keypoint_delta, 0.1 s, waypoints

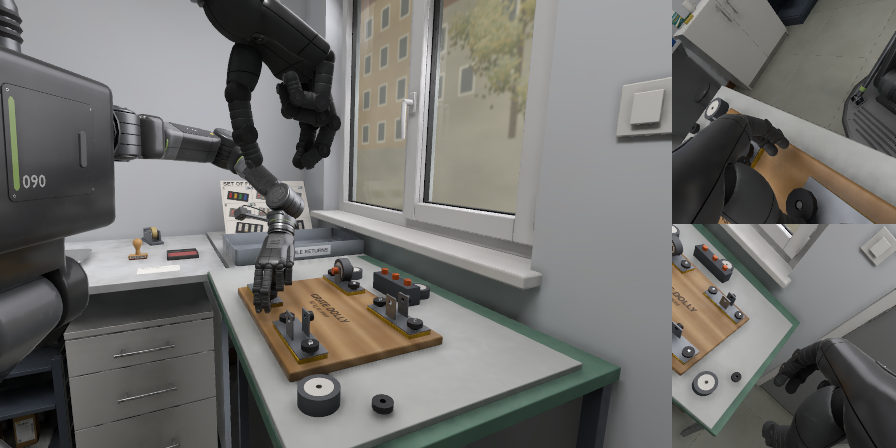R -53 -13 345, 0 100 0, 81 0 58, 37, tips 15 21 124, 24 72 125, 6 73 125, -10 40 66, -22 39 59. L -138 276 727, 1 100 1, 8 -1 100, 78, tips 16 1 124, 24 -92 125, 6 -92 125, -10 -40 66, -21 -39 60. Base. Camera 335, 0 15 99, 100 -2 0

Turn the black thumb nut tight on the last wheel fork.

R501500500503501504496501498t500500500i501499500m500499500r500500500l500500500 L510500477497502484499499509t499498500i500500500m500500500r500500500l500500500 B500500500
